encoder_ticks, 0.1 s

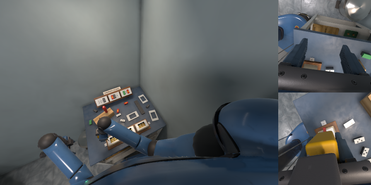R joints -51 12 102 11 -99 -33, 345 179 212, 2 32 -95, 100 -5 0, 46. L joints 35 -4 117 0 -113 -115, 341 399 175, 0 0 -100, 99 17 0, 72. Torso joints 831. Base. Camera 103 -22 931, 60 -18 -78, -28 -96 0
1465,2184,3211,2170,924,1676,46,2449,2002,3374,2050,768,736,72,831,0,0,2048

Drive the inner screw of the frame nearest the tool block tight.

1469,2187,3229,2179,906,1658,36,2449,2000,3377,2050,767,736,72,831,0,0,2048
